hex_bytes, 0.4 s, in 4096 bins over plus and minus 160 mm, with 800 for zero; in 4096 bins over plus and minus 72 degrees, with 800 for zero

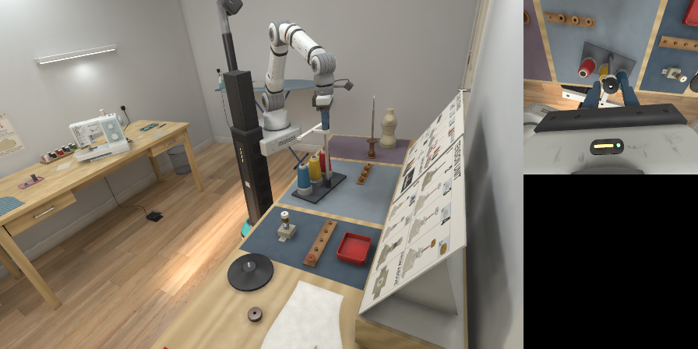R 192 395 1045, 0 100 0, -32 0 -95, 37. Base. Camera 1493, -7 48 87, 99 15 0

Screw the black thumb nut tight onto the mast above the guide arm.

80A7FC8028027FC2BFA97800800800
